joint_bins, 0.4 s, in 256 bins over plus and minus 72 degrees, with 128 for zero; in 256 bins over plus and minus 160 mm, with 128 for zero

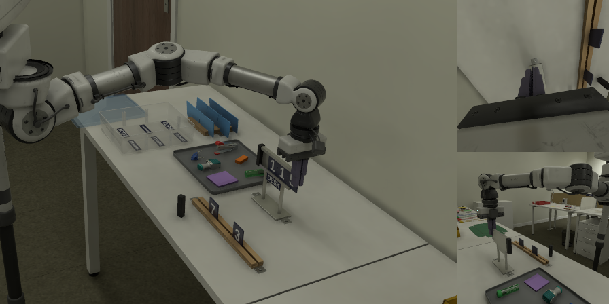R joints -37 102 98 68 76 87 34, 873 32 135, 0 0 -100, -90 -44 0, 3. Torso joints 571. Camera 571 -1238 846, 9 89 -45, 100 -7 7

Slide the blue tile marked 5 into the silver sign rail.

126 128 128 130 128 128 129 0 128
